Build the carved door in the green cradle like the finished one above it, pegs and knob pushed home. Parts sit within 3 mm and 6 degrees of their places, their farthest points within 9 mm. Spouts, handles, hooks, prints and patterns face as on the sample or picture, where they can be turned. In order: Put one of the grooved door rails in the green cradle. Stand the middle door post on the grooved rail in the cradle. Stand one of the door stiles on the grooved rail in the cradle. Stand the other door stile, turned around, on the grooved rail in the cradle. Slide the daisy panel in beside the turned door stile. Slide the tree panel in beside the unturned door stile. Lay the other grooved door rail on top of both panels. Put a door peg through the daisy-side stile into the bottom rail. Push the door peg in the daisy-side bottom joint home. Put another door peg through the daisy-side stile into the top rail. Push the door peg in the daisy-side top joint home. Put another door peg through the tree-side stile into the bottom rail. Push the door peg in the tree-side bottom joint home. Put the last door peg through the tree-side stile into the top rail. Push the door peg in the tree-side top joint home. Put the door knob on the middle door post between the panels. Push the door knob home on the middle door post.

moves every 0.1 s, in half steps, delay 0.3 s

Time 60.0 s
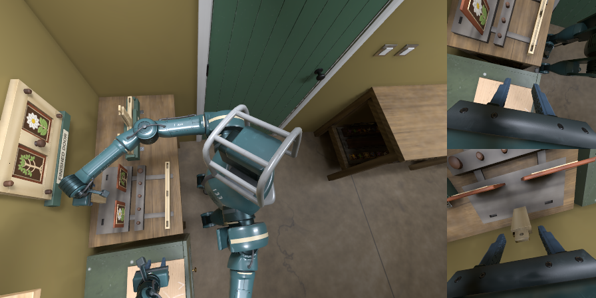C569 R384738277482598498508500400068e448685331 L461732211497594534599499512044e528683155

R498516501
R496534500499498498488
R493554499
R490560498
R493554499
R493540499
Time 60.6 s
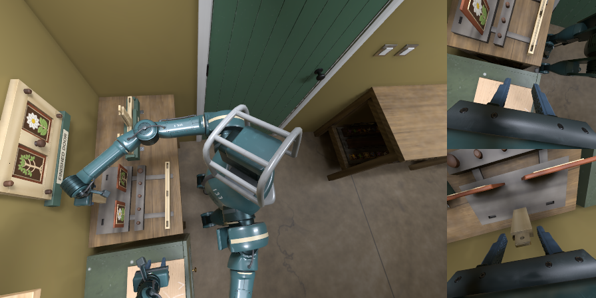C569 R384743277482598498508499400058e448687331 L461732211497594534599499512044e528683155

R496522500
hold
hold
R500500500500500500476
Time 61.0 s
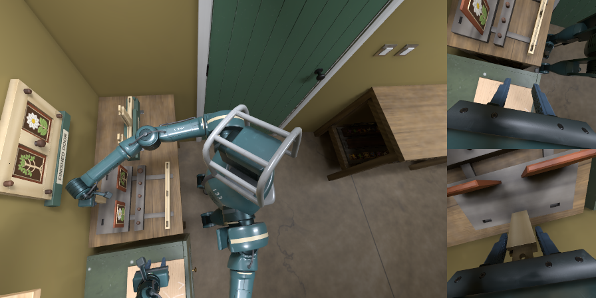C569 R382753277483598498509499400056e448693327 L461732211497594534599499512044e528683155

R500500500
hold
hold
hold
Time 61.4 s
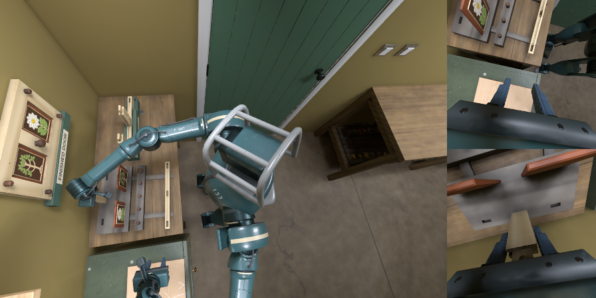C569 R382753277482598498509499400047e449693327 L461732211497594534599499512044e528683155

hold
R500484500
R501464502500502500500
R500442511500508500500
R500434524500514500500
R501450541500526500500
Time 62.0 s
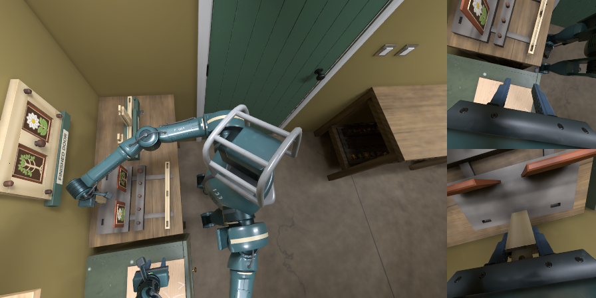C569 R382752277482598498509499400044e449693327 L461732211497594534599499512044e528683155

R501472556500534500500
R502486563500538500500
R502486565500540500500
R502486565500540500500
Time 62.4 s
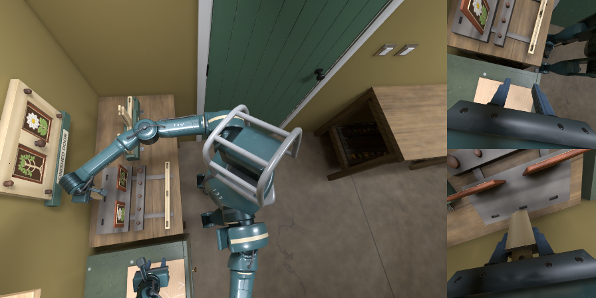C569 R382741281482598500498499400044e447687333 L461732211497594534599499512044e528683155

R502486565502540499500
R502488563502540499500
R503488562500538500500
R502486565500538500500
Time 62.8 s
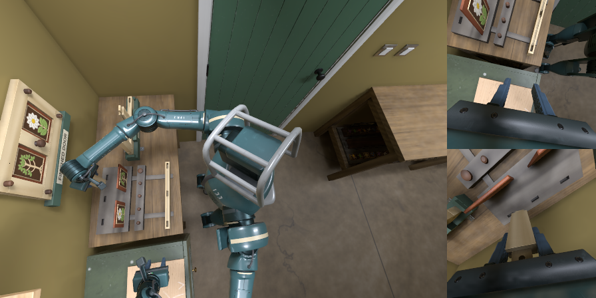C569 R383738295482598504470499405044e446684345 L461732211497594534599499512044e528683155

R502486565499540498500
R503486562499540498500
R503486562500538500500
R505486561502538499500
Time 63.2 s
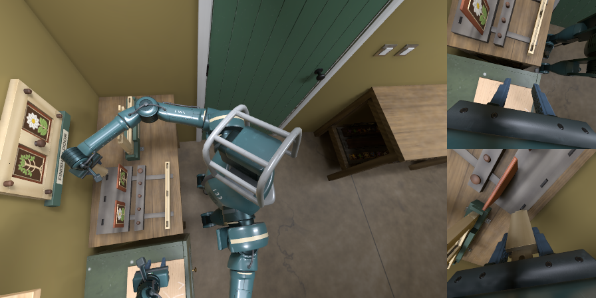C569 R383735308484598509444499417044e447682354 L461732211497594534599499512044e528683155

R503488562502540499500
R503488562500540500500
R504488564500538500500
R506486563500538500500
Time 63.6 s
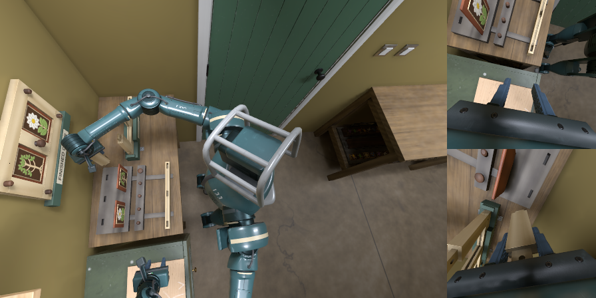C569 R384732321488598513423499436044e448681362 L461732211497594534599499512044e528683155

R505486561500540500500
R504488559500540500500
R503488560500538500500
R503486562500538500500
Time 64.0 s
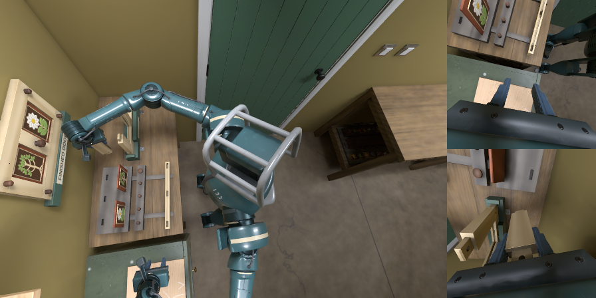C569 R385730335492598516408499461044e450680369 L461732211497594534599499512044e528683155

R505486561500540500500e511488524
R504488559500540500500
R504488559500538500500
R504488559502538499500
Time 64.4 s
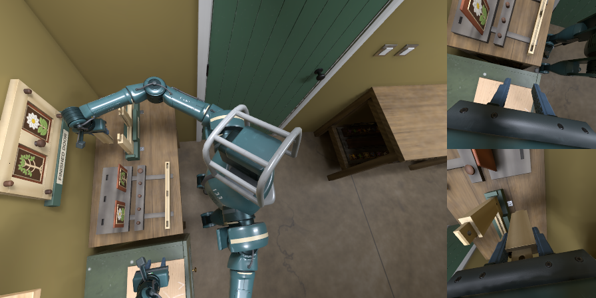C569 R386727347497599517401499488044e453679375 L461732211497594534599499512044e528683155

R504486559500540500500
R504486559500540500500
R504488559501538502500
R504488557501538502500
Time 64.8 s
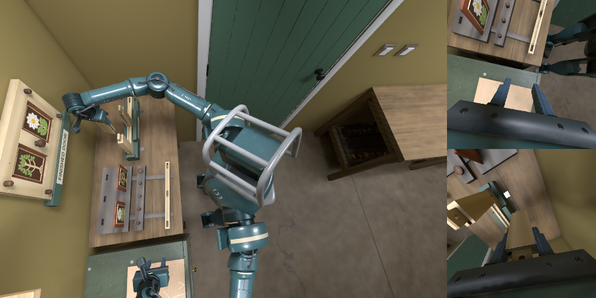C569 R387725360502599517401499517044e455678380 L461732211497594534599499512044e528683155

R504488559500540500500
R506490558500540500500
R508494558500538500500
R512496556502538499500
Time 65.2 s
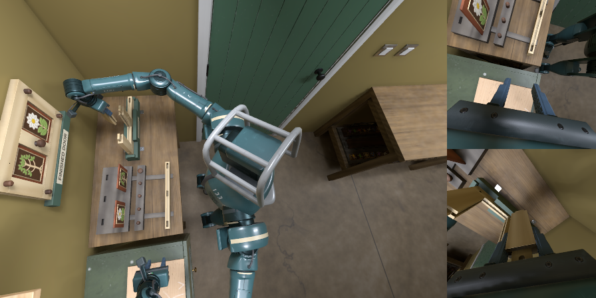C569 R388722372506599515410499544044e457677383 L461732211497594534599499512044e528683155

R514496555502538499500
R514498557500540500500
R516502556500540500500
R518506555500540500500
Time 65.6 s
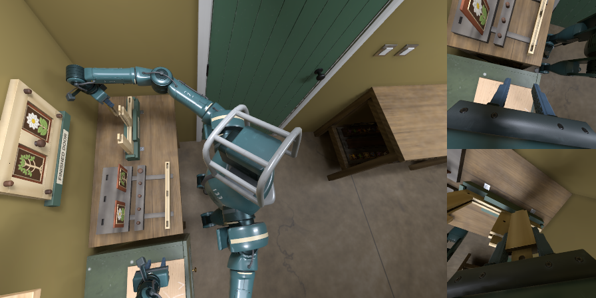C569 R390721384511599513427499568044e458677385 L461732211497594534599499512044e528683155

R520506555500538500500
R522506554500538500500
R522508554500538500500
R522510554500538500500
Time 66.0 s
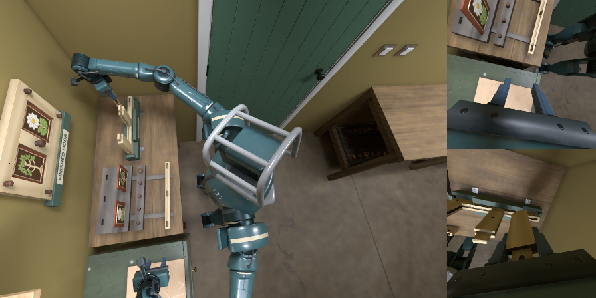C569 R394721396514599509449499586044e460677389 L461732211497594534599499512044e528683155

R518512551500536500500
R513518534500524500500
R506524515500512500500
R502520504
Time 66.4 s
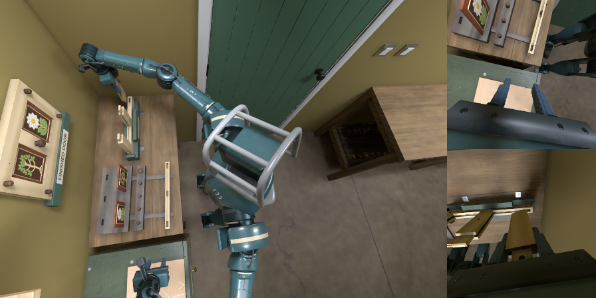C569 R398723408516599504475500597044e463679393 L461732211497594534599499512044e528683155

R498510501
R500504500
hold
hold
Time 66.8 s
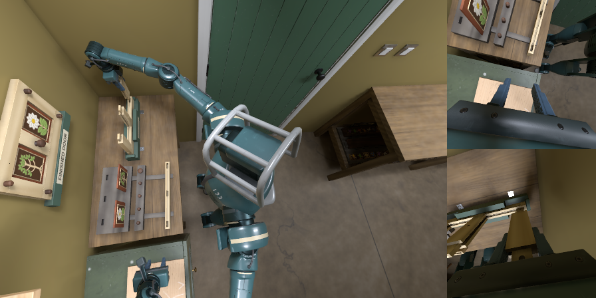C569 R400727412516599502487500599044e464681394 L461732211497594534599499512044e528683155

hold
hold
R498508501
R496516502501500502500
R498522501
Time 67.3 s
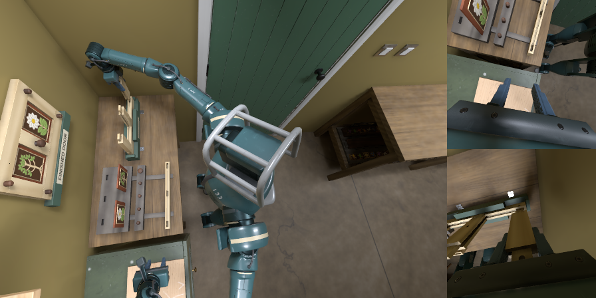C569 R400728412516599502487500599044e464681394 L461732211497594534599499512044e528683155

R498522501
R500526500
R500534500
R499546503
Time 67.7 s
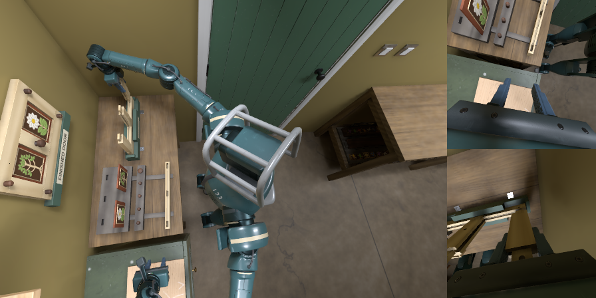C569 R400731413516599503487500599044e464682395 L461732211497594534599499512044e528683155

R499548503
R499544503
R499536503
R499530503
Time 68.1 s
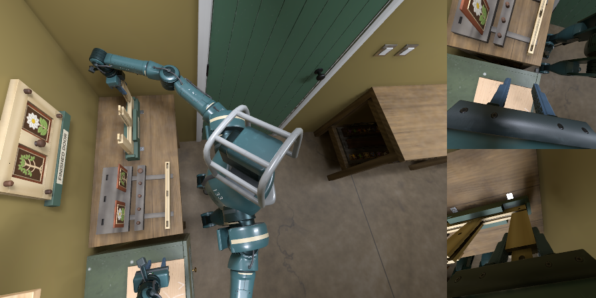C569 R400736413516599503487499599044e464684395 L462732211497594534599499512044e528683155

hold
hold
R498514501
R498502501501500497512
R497498499
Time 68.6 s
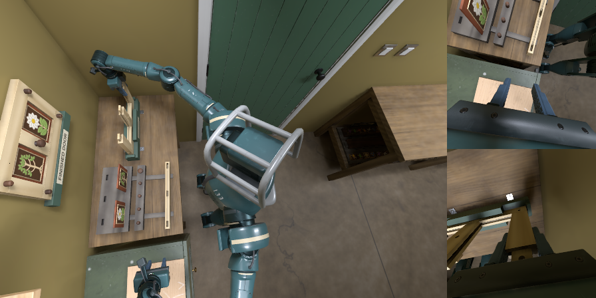C569 R400738413515599502487500599045e464686395 L462732211496594534599499512044e528683155

R500498500500500500500
hold
hold
hold
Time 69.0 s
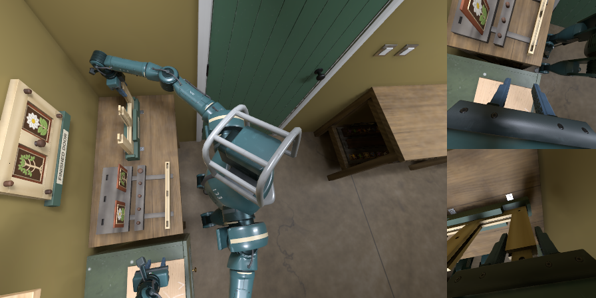C569 R399738412516599503487499599057e464686395 L461733211497594534599499512044e528683155

R500484500
R500464500
R500444500
R500432500
R499424498
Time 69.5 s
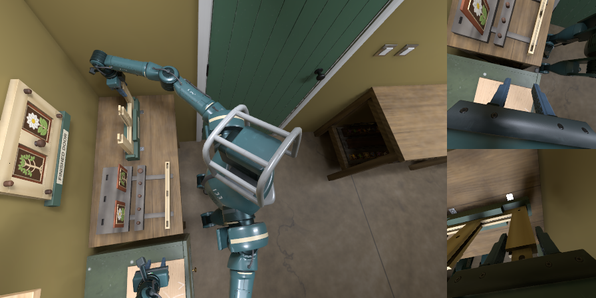C569 R399737413516599503487500599057e464685395 L461732211497594534599499512044e528683155

R500424491500498500473
R495438459499490503500
R486454425497478503500
R482472401495472504500
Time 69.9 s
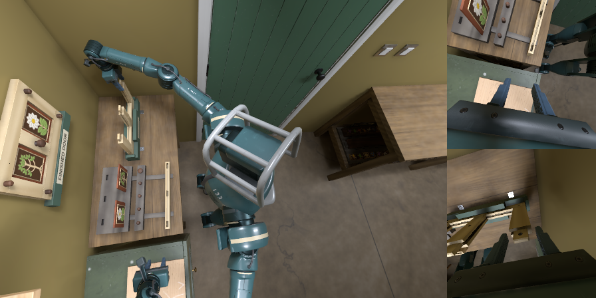C569 R399724412516599502487500599057e463679393 L461732211497594534599499512044e528683155

R484486389495468502500
R488496385495468502500e498492490
R492502383493468505500e493494490
R496506383493468505500
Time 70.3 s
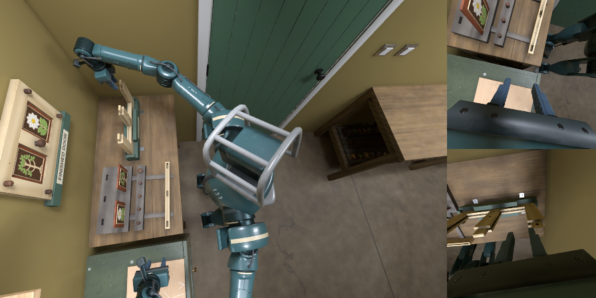C569 R397713399513599503474501597030e463675392 L461732211497594534599499512044e528683155

R499510384493466505500
R502514385493468505500
R506516386493468505500
R508516385493468505500
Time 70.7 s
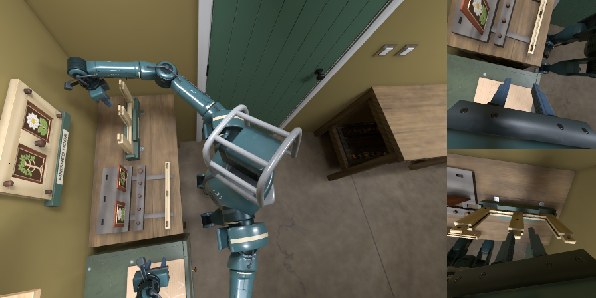C569 R395713375509600502452503588030e461674389 L461732211497594534599499512044e528683155

R508518385493468503500
R508518385493468503500
R507518388493468505500
R508518385493468505500
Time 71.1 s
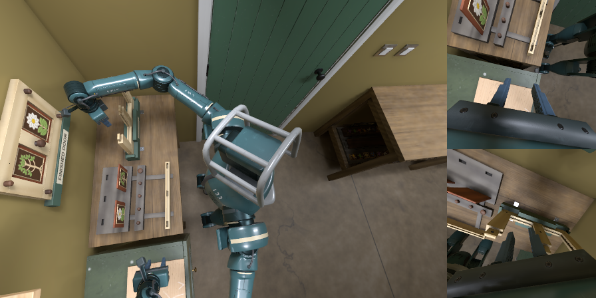C569 R396716351505600500432503574030e458675385 L461732211497594534599499512044e528683155

R508518385493468505500
R508518385493468505500
R509518387493468505500
R512520388493468505500
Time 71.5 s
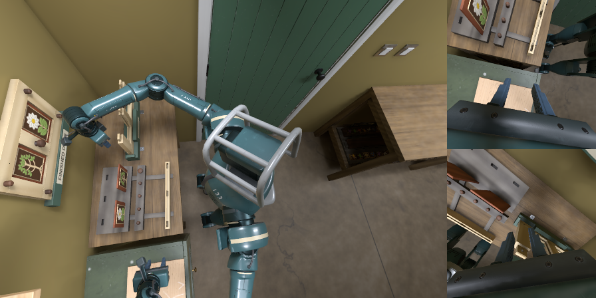C569 R397720327502600496417504556030e453677375 L461732211497594534599499512044e528683155

R513522387493468505500
R518528387493468505500
R521530390493468505500
R527534392493466505500
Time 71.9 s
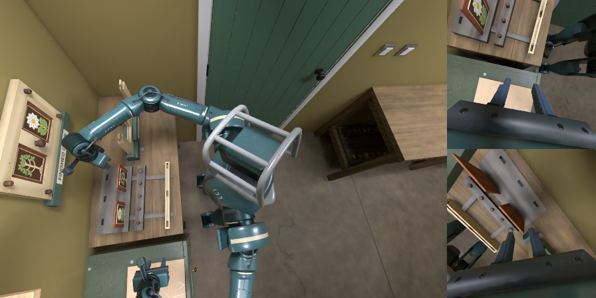C569 R399723302500600493406503534030e448679362 L461732211497594534599499512044e528683155

R530540395494468507500
R531546401496470506500
R527548414495474504500
R518544442496482502500
